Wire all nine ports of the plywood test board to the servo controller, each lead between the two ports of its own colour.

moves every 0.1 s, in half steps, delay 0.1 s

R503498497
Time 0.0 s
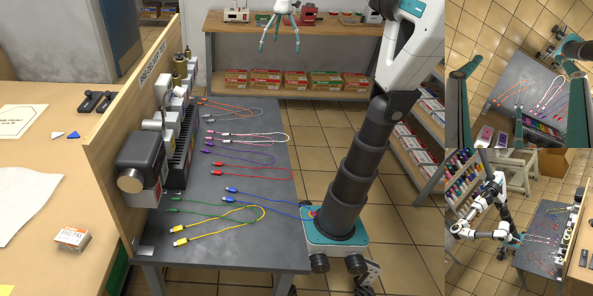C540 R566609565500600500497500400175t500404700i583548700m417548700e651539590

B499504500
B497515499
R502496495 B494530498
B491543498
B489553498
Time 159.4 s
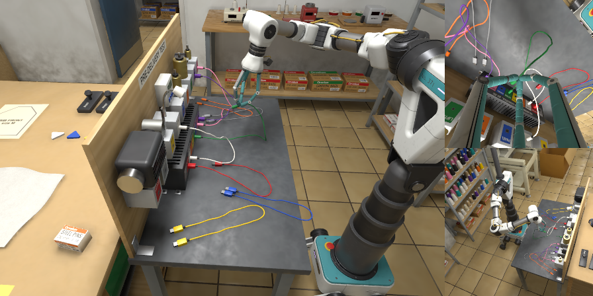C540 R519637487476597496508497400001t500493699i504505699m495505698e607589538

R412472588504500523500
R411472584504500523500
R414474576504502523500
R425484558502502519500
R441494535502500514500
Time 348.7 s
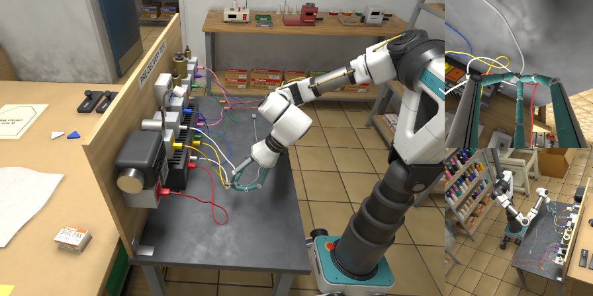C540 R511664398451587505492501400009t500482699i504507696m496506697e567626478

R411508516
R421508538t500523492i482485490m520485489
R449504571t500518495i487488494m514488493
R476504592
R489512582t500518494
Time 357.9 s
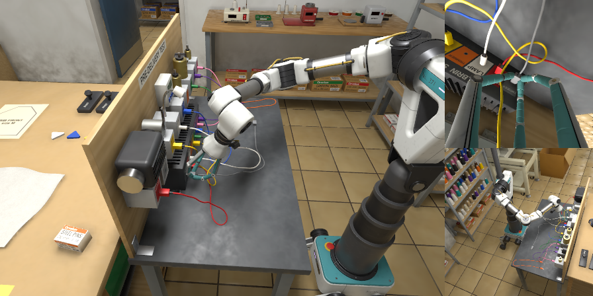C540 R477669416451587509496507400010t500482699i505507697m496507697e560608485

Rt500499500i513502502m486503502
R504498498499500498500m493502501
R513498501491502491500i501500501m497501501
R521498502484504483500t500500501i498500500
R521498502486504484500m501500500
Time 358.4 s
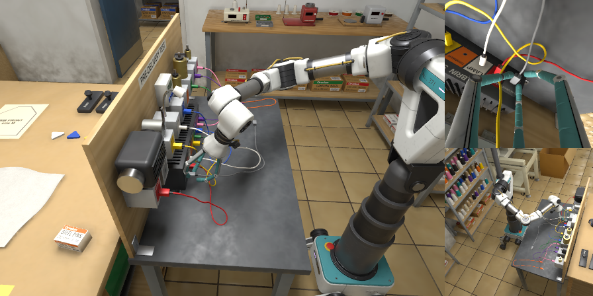C540 R478669416453588507496506400029t500480699i519510700m482510700e561608486

R512498501
Rt500501500
Rt500505499i497499500m503498500
Rt500507499i496497500m505497500
Rt500506500i496497500
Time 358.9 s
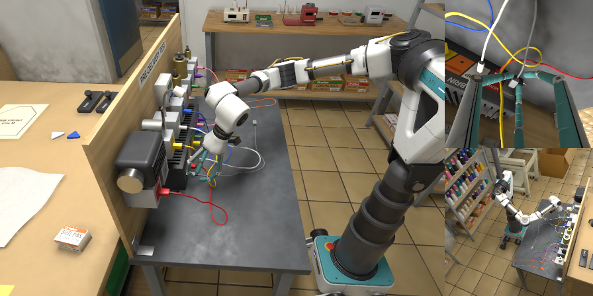C540 R481670416459591502494500400025t500482700i516510700m483510700e562609488

Rt500505500i496497500m505497500
Rt500499500i495498500m505496500
Ri495498500m506496499
Ri495498500m506495499
Ri496497500m506495499
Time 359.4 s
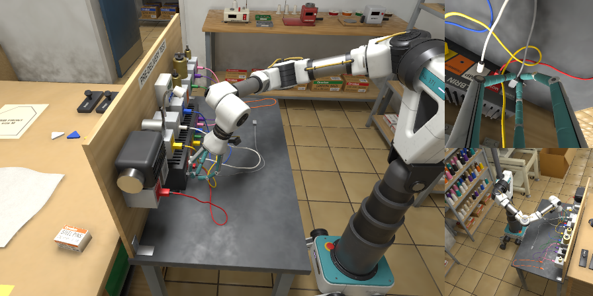C540 R481670416459591502494500400013t500485700i509505700m489508700e562609488

Ri496497500m505495499
Ri496497500m506495499
Ri495497500m506495499
Ri495497500m506495499
Rm507494499
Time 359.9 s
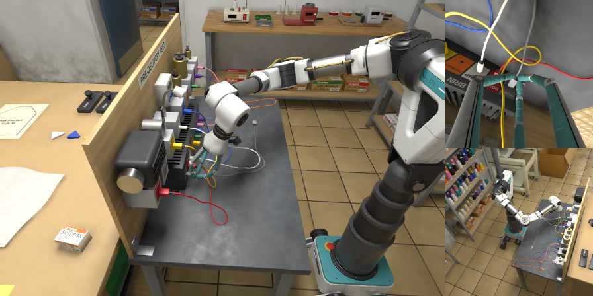C540 R481670416459591502494500400006t500484700i502501700m493506701e562609488

Ri498500499m508494498
Rt500504499i494498498m506494497
Rt500509497i487494494m513491493
Rt500514495i481490491m519487490
Rt500516495i479490490m521486489
Rt500514495i481491491m519486490
Rt500515495i481491491
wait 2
R497496493t500519493i476488487m521482487
R491492489t500520493i475487487m523482487
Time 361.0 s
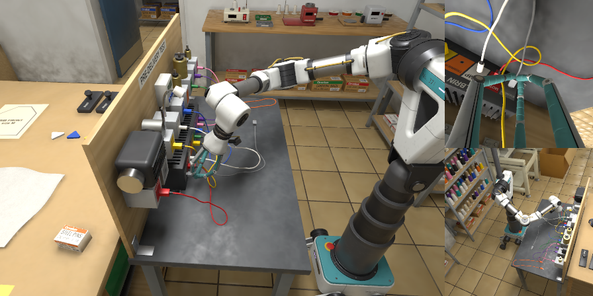C540 R481670416459591502494500400002t500486699i501498700m499506700e562609488

R484492490t500521492i474487486m523481486
R478492495t500517494i478490489m518483489
R472492497t500512496i485494493m510487493
R468492497499498503500t500508498i490497496m505490496
hold
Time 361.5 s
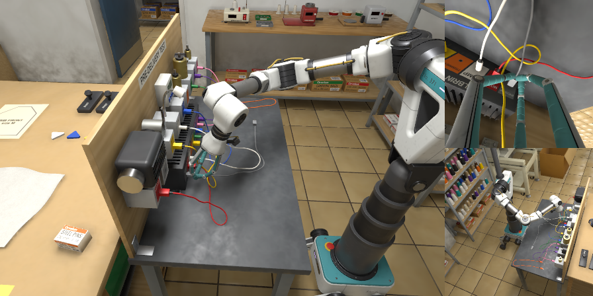C540 R479669415460592503494500400003t500485699i500497699m501506699e560608485

R477494497
hold
hold
R488496499
R497496499
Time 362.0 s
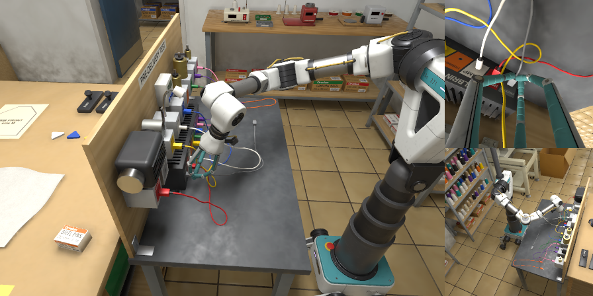C540 R479669415461592503494500400004t500484699i500497699m500506699e560608484

R509498500
R515498500
R517498499
hold
Ri491497496m508489495
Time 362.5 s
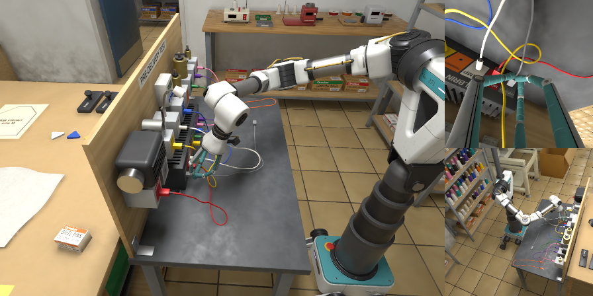C540 R480669415459591502495500400004t500485699i498497699m499507700e561608487

Rt500509497i490496496m510488495
Rt500510497i489495495m512488494
R504496498500500500500t500511496i488494494m513487493
Rt500512496i487493493m514486492
Rt500513495i485493492m516485491
Rt500514495i484492491m517484491
Rt500515495i483491491m518484490
Rt500516494i481490489m519483489
Rt500517494i480490489m521482488
Rt500518494i479489488m522481488
Rt500519493i478488487m523481487
Rt500517494i482491489m519483489
Rt500508498i497499496m505491495
Rt500499500i512508500m491499499
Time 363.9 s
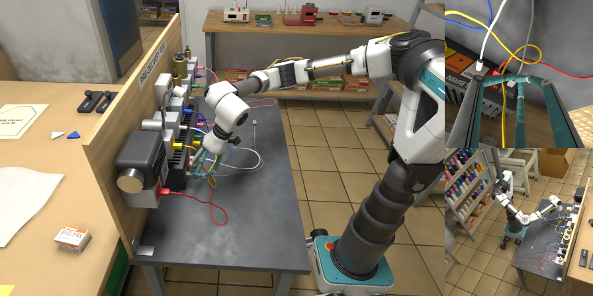C540 R480669415459591502495500400004t500486699i497497699m499507699e561609487

Rt500497501i517511501m487502500
R501498497i517511503m488501501
Ri508505501
Ri502501500
hold
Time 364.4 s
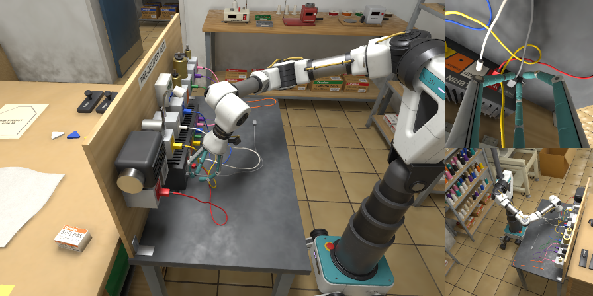C540 R480669415459591502495500400020t500484700i515508699m486509699e561608487

R512486497i499500500
R524468496t500499500i500501500m499500500
R541450493t500494500i505503500m494503500
R559442489
R574442484t500496500
R588448482
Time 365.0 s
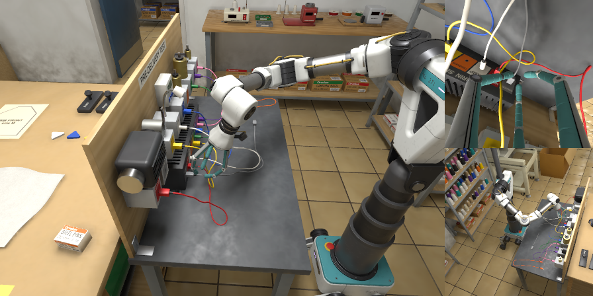C540 R487662414459591502495500400030t500479700i518511699m481511699e562607489

R600452488501500497500
R606454496
R611454511501500493500
R614456525501502493500
R616458538500502491500e525486550
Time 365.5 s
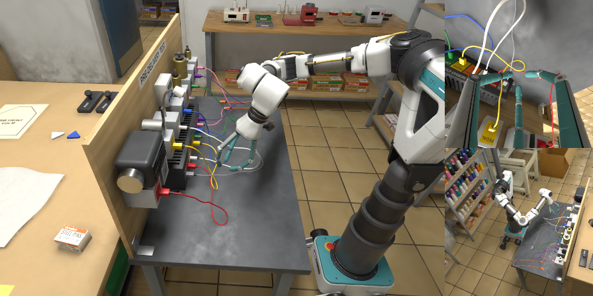C540 R508652413460591502495500400033t500477700i520511699m480512699e564605494

R614462549500502491500
R605470567501506493500
R593482583502514495500
R571498598503524497500
R547510608503534501500
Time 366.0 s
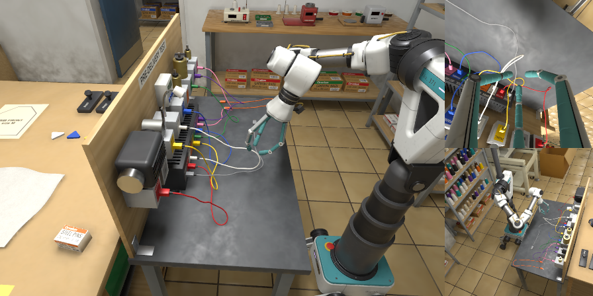C540 R532645426464593503491500400033t500477700i520511699m480512699e571603507

R530522614503542503500
R515528616504544505500e586524564
R509532617506546504500e591550551
R504534617507546506500e595562540
R503534617507546506500e597558535
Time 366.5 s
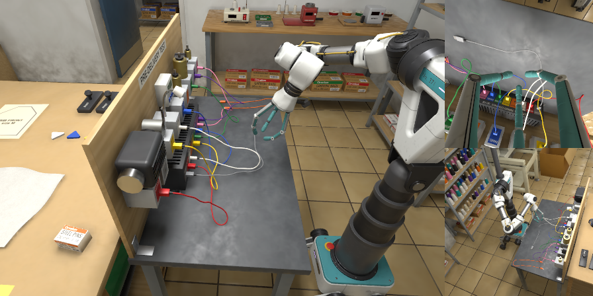C540 R539649452465592516462501408033t500477700i520511699m480512699e589606523

R505534618507544506500e599550530
R505532618505544506500e599546525
R503532619505546506500e592540520
R503534617506546508500e587538513
R503534617508546507500e578536508
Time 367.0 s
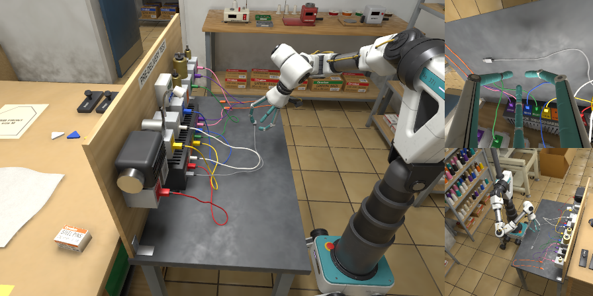C540 R540657480470590530432502426033t500477700i520511699m480512699e610618528

R504532617507544506500e573534502
R504532615507544506500e565532497
R501528600505538506500e552528494
R503522580504530505500e539522493
R501512550503520503500e524514496
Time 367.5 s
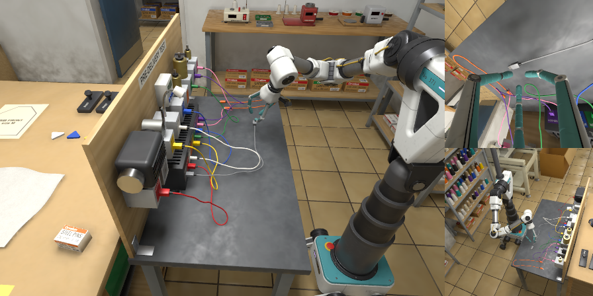C540 R541665507478588543412501453033t500477700i520511699m480512699e625626529

R502504523
hold
hold
hold
hold
hold
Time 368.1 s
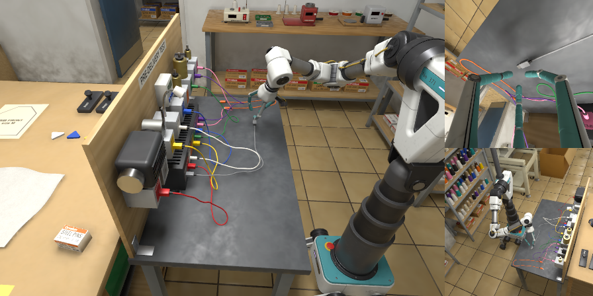C540 R541667514481587546408500461033t500477700i520511699m480512699e627628528

R499496498
R498496496
hold
hold
hold
R499518492501508502500t500497500i503502500m497501500e500528480
